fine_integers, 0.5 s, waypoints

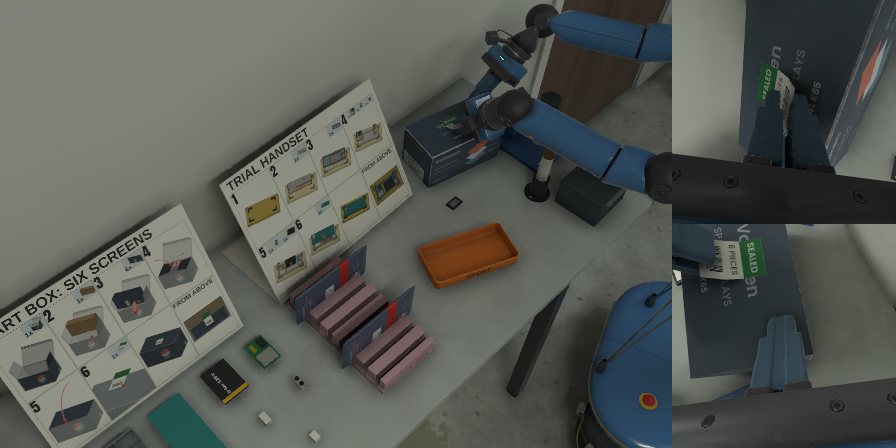R 740 -47 125, 39 55 -74, 82 -58 0, 0. L 736 60 132, 54 -36 -76, -64 42 -65, 10. Base. Camera 429 1315 1390, 27 -55 -79, -89 -45 0
74016,-4726,12470,-23596,-12252,-9110,0,73631,6005,13207,-12670,23623,-8656,959,0,0,0

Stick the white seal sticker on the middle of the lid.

73966,-4791,12234,-23621,-12256,-9049,210,73666,6014,13184,-12682,23632,-8640,19,9,10,1
